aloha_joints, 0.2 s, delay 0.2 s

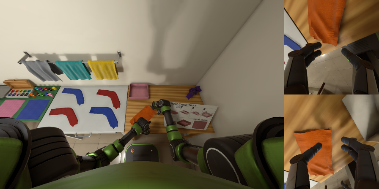R joints -6 1 82 28 -59 127, 493 -143 88, -5 -6 -100, -65 -76 8, 49, tips 0 -34 146, 12 32 147, -12 33 147. L joints -47 -10 94 17 -82 96, 307 10 90, 24 30 -92, -58 -72 -38, 52, tips 0 35 146, 12 -34 147, -12 -34 147. Torso joints 807. Base. Head 0 57. Camera 102 0 1020, 54 0 -84, 0 -100 0
[-0.816, -0.172, 1.648, 0.302, -1.436, 1.674, 0.41, 0.000, 0.035, 0.146, 0.012, -0.034, 0.147, -0.012, -0.034, 0.147, -0.103, 0.015, 1.437, 0.482, -1.027, 2.220, 0.39, 0.000, -0.034, 0.146, 0.012, 0.032, 0.147, -0.012, 0.033, 0.147, 0.807, 0.000, 0.000, 0.000, -0.001, 1.002]

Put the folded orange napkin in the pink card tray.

[-0.803, -0.173, 1.660, 0.316, -1.446, 1.672, 0.42, 0.000, 0.035, 0.146, 0.012, -0.034, 0.147, -0.012, -0.035, 0.147, -0.105, 0.018, 1.441, 0.478, -1.043, 2.220, 0.40, 0.000, -0.033, 0.146, 0.012, 0.033, 0.147, -0.012, 0.033, 0.147, 0.807, 0.000, 0.000, 0.000, 0.000, 1.002]
